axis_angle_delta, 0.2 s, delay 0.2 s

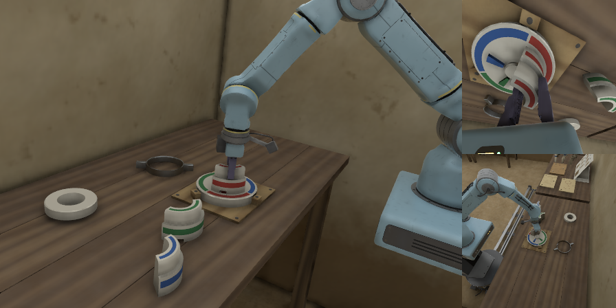R 541 248 848, 1 0 -100, -58 82 -1, 24. Base. Camera 144 1014 1238, 43 -82 -37, -86 -50 10

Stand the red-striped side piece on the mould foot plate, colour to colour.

position: 0.0 0.0 -0.1; gripper: 3.4
